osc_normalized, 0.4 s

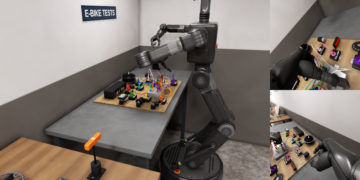R 429 -400 1113, -29 50 -82, 86 50 0, 12, tips 15 28 124, 15 66 125, 6 43 74, -10 40 66, -21 39 59. L 313 -64 961, 3 -3 -100, -83 56 -4, 48, tips 78 27 97, 19 -30 83, 6 -41 64, -10 -37 59, -21 -37 54. Base. Camera -111 1498 1421, 35 -87 -35, -93 -36 -2

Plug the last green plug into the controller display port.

[0.000, 0.000, 0.000, 0.000, 0.000, 0.000, 0.74, 0.000, 0.000, 0.000, 0.000, 0.000, 0.000, 0.000, 0.000, 0.000, 0.000, 0.000, 0.000, 0.000, 0.000, 0.000, -0.054, 0.012, -0.070, 0.194, -0.117, 0.326, -0.01, 0.000, 0.000, 0.000, 0.000, -0.007, -0.027, 0.000, 0.000, 0.000, 0.000, 0.000, 0.000, 0.000, 0.000, 0.000, 0.000, 0.000, 0.000]
